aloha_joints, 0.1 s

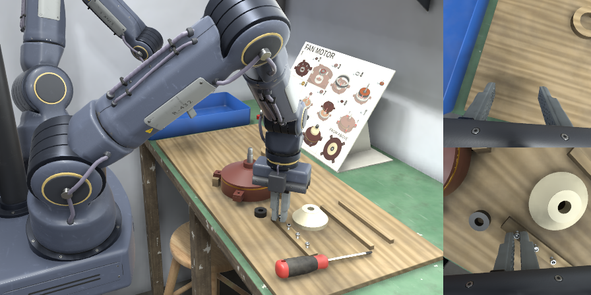R joints 12 45 22 102 130 -49 0, 469 -169 40, 0 0 -100, 69 -73 0, 8. L joints 14 13 5 128 110 -19 58, 436 291 135, 47 7 -88, 15 -99 0, 59. Torso joints 513. Base. Camera 9 -875 568, 38 83 -41, 91 -42 0
[0.253, 0.223, 0.091, 2.228, 1.913, -0.324, 1.008, 0.54, 0.206, 0.794, 0.380, 1.784, 2.263, -0.847, -0.004, 0.07, 0.513, 0.000, 0.000, 0.000]

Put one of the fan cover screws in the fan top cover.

[0.253, 0.222, 0.091, 2.229, 1.913, -0.324, 1.008, 0.54, 0.192, 0.741, 0.414, 1.787, 2.308, -0.904, -0.008, 0.00, 0.513, 0.000, 0.000, 0.000]
